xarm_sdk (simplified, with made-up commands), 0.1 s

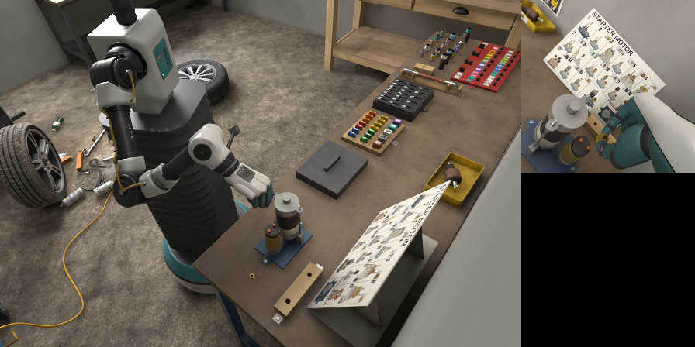R 483 -388 237, 12 -3 -99, 97 -19 12, 2, tips 15 35 124, 16 57 125, 7 45 63, -10 42 56, -22 42 51. Base. Camera 684 -927 970, -23 64 -73, 97 24 -10
arm.set_servo_cartesian([482.7, -388.1, 236.6, 173.1, 0.5, 78.9])
arm.set_gripper_position(13)
arm.move_thumb(14.9, 34.7, 123.9)
arm.move_index(15.9, 57.3, 125.3)
arm.move_middle(6.7, 45.2, 62.8)
arm.move_ring(-10.3, 41.9, 55.9)
arm.move_little(-21.9, 41.9, 50.7)
base.move(0.0, 0.0, 0.0)

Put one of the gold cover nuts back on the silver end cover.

arm.set_servo_cartesian([498.7, -382.3, 243.1, 172.7, 0.1, 95.4])
arm.set_gripper_position(4)
arm.move_thumb(16.7, 48.8, 118.9)
arm.move_index(17.9, 44.3, 120.4)
arm.move_middle(6.6, 45.2, 62.7)
arm.move_ring(-10.5, 42.1, 55.8)
arm.move_little(-21.5, 41.9, 50.5)
